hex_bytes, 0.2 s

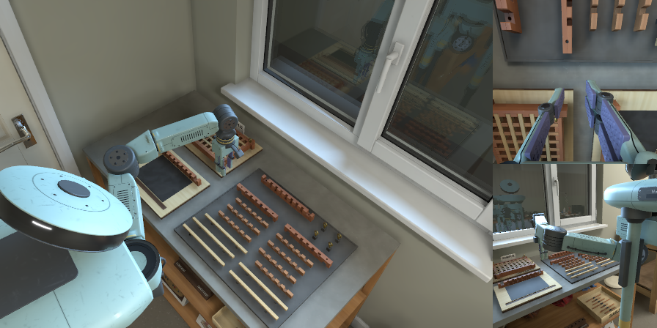R -36 1151 1009, 0 100 0, -72 0 -69, 32. Base. Camera 1250, 3 75 66, 100 -4 0

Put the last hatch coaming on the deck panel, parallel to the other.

A226EF805800800800BAB800800800
